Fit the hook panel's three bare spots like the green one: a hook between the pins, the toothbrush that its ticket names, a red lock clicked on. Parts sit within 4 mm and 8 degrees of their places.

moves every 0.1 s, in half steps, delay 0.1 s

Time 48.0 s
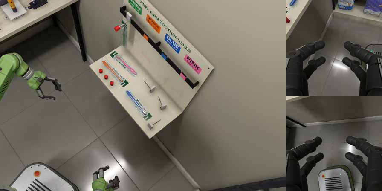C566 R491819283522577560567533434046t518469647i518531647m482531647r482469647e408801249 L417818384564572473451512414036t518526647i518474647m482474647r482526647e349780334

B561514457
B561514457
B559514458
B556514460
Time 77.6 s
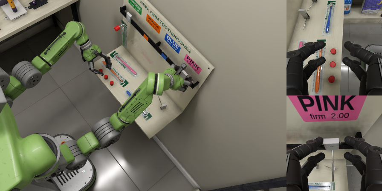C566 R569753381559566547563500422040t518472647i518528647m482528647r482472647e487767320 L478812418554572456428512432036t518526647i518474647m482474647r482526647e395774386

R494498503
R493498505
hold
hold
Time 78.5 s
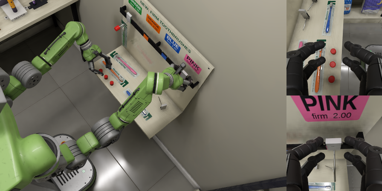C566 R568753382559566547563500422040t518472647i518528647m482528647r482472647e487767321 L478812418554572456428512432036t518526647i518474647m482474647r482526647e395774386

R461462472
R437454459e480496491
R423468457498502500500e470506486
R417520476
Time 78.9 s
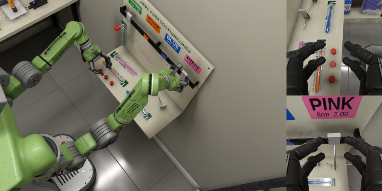C566 R562747377559565547563500422040t518472647i518528647m482528647r482472647e484766319 L478812418554572456428512432036t518526647i518474647m482474647r482526647e395774386

R421574500498502500500
R434614516
R445622523498502502500
R454626527498502502500
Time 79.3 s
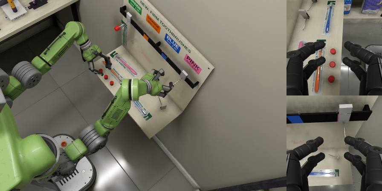C566 R548755375560565546562499421040t518472647i518528647m482528647r482472647e472778315 L478812417554572456428512432036t518526647i518474647m482474647r482526647e395774386

R458626529498502500500
R462626530
R466624531500502500500
R473624533500502500500
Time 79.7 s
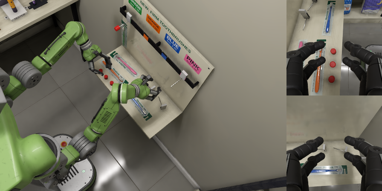C566 R538784382561566544561498420039t518472647i518528647m482528647r482472647e460793310 L478812418554572456428512432036t518526647i518474647m482474647r482526647e395774386

R479624536
R485624537498502500500
R492618538
R501604534
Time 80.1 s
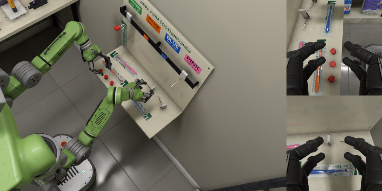C566 R534807388561566543560498420039t518472647i518528647m482528647r482472647e453801306 L478812418554572456428512432036t518526647i518474647m482474647r482526647e395774386

R509584531
R516560524
R519538519
R514518510
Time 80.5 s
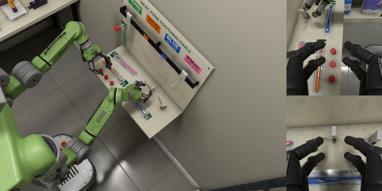C566 R535829396561567542559497419039t518472647i518528647m482528647r482472647e453805308 L478812418554572456428512432036t518526647i518474647m482474647r482526647e395774386

hold
hold
hold
hold
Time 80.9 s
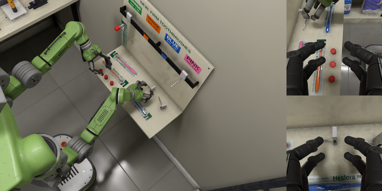C566 R537831398561567543559497419039t518472647i518528647m482528647r482472647e454805309 L478812418554572456428512432036t518526647i518474647m482474647r482526647e395774386

R500498498500502500500
hold
R500498498
R500498498
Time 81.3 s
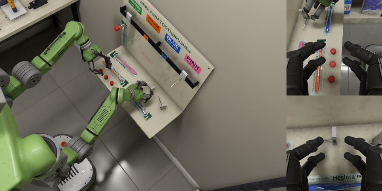C566 R537831397562567542558497419039t518472647i518528647m482528647r482472647e454804309 L478812418554572456428512432036t518526647i518474647m482474647r482526647e395774386

hold
hold
R515514508
R529530516500498500500
R533536519
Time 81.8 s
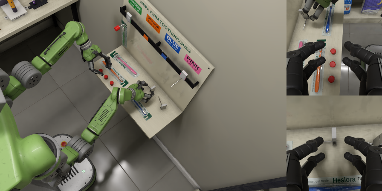C566 R539833399562567542558497419039t518472647i518528647m482528647r482472647e455804310 L478812418554572456428512432036t518526647i518474647m482474647r482526647e395774386

R527528516
R513516508
Re507506507
R498498498
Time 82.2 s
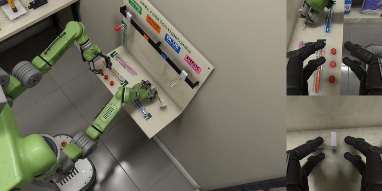C566 R544838402561567542559497419039t518472647i518528647m482528647r482472647e459804313 L478812418554572456428512432036t518526647i518474647m482474647r482526647e395774386

hold
Rt500509500i500492500
Rt500518500i500488501
Ri500488501
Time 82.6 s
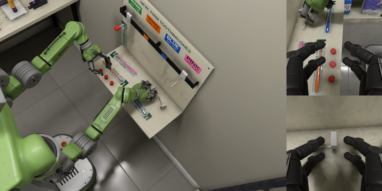C566 R543838402561567542559497419036t518474647i518526647m482528647r482472647e459804313 L478812418554572456428512432036t518526647i518474647m482474647r482526647e395774386

Ri500488499
hold
Rt500502500i500494499
Rt500503499i500491498
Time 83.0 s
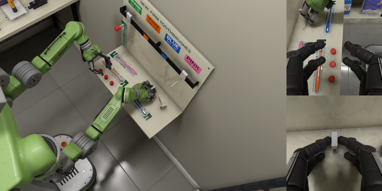C566 R543838402561567542559497419008t518489647i518513647m482528647r482472647e459804313 L478812418554572456428512432036t518526647i518474647m482474647r482526647e395774386

Rt500505499i500489497
Rt500506498i500487495
Rt500508497i500485494
Rt500509495i500484492
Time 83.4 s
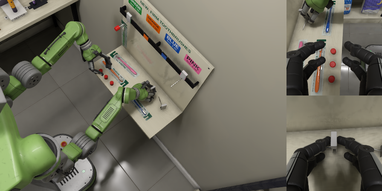C566 R543838402561567543559497419007t518488648i518511648m482528647r482472647e459804313 L478812418554572456428512432036t518526647i518474647m482474647r482526647e395774386

Rt500511494
hold
R500496498
R500486498498494500500
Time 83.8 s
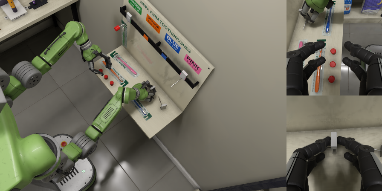C566 R543838402561567542559497419006t518489646i518511647m482528647r482472647e459804313 L478812418554572456428512432036t518526647i518474647m482474647r482526647e395774386

R502476498498486502500
R504476497497472505500
R505484495495462505500
R507492493495454505500
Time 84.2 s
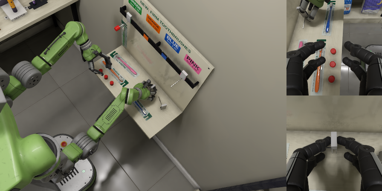C566 R544835402556568547567497426006t518489646i518511647m482528647r482472647e460803313 L478812418554571456428512432036t518526647i518474647m482474647r482526647e395774386

R507496491497450505500
R506496489500448502500
R504496489502446502500
R502498488504446499500
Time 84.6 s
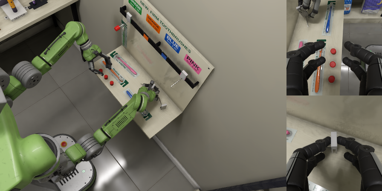C566 R545834401535571561588497452006t518489646i518511647m482528647r482472647e466801311 L478812418554572456428512432036t518526647i518474647m482474647r482526647e395774386

R504498485506446499500
R502504486508452499500
R502504488508460499500
R498514490506472499500
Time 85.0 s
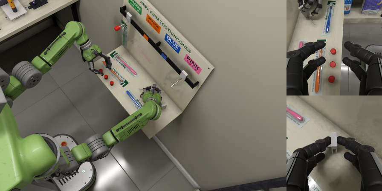C566 R545834399511568572599498487006t518489646i518511647m482528647r482472647e474799310 L478812418554572456428512432036t518526647i518474647m482474647r482526647e395774386

R499520494504482499500
R497516496
R498504498
R498498498500500500500
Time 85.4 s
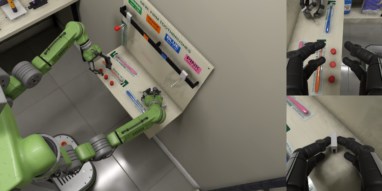C566 R545838398500566575600497502006t518489646i518511647m482528647r482472647e478798310 L478812418554572456428512432036t518526647i518474647m482474647r482526647e395774386

hold
Rt500490500i500510500m500503500r500497500
Rt500480499i500511499
Rt500482498i500510499
Rt500482499i500514500
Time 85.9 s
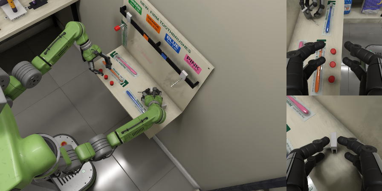C566 R545838398500566575600497502013t518484646i518514646m482529647r482471647e478798310 L478812418554572456428512432036t518526647i518474647m482474647r482526647e395774386

Rt500494501i500512501
Rt500500502
Ri500504500
Ri500501500
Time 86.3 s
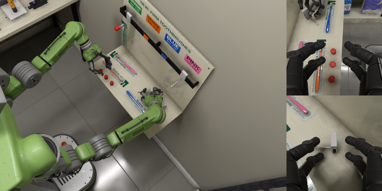C566 R545838398500566575600497502048t518466646i518530647m482531647r482469647e478798310 L478812418554572456428512432036t518526647i518474647m482474647r482526647e395774386

Rt500501500
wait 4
R498500500
hold
hold
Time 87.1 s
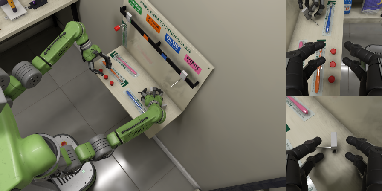C566 R545838398500566575600498502047t518468647i518531647m482531647r482469647e478798310 L478812418554572456428512432036t518526647i518474647m482474647r482526647e395774386

hold
R497482480
R496466462497498496500
R491460457488488488500
R485466468476476475500
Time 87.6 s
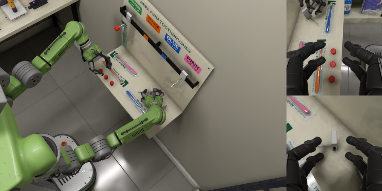C566 R545835394501567575600497502047t518468647i518531647m482531647r482469647e477798309 L478812418554572456428512432036t518526647i518474647m482474647r482526647e395774386

R484474488465468467500
R483480507460464462500
R482482517457462458500
R479486519457462458500
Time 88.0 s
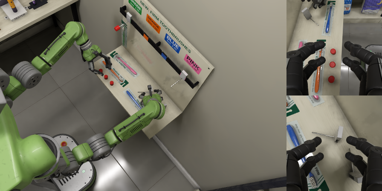C566 R542830391503580559595478524047t518468647i518531647m482531647r482469647e477795312 L478812417554572456428512432036t518526647i518474647m482474647r482526647e395774386

R479486519457464460500
R478486517457464460500
R478488517457462458500
R476492518459462460500
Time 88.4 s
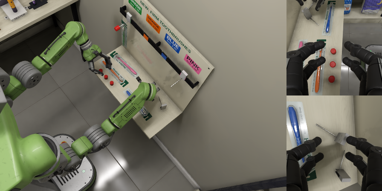C566 R539827394516592535575465556047t518468647i518531647m482531647r482469647e474792321 L478812418554572456428512432036t518526647i518474647m482474647r482526647e395774386

R474496518459464460500
R474498516459464460500
R474500516459464460500
R476500516459464460500
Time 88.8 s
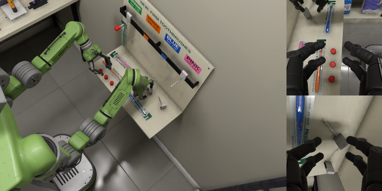C566 R534827397537592515547468582047t518468647i518531647m482531647r482469647e468792328 L478812418554572456428512432036t518526647i518474647m482474647r482526647e395774386

R478504514459466460500
R482504513464466461500
R487506510469470466500
R495508509473476472500
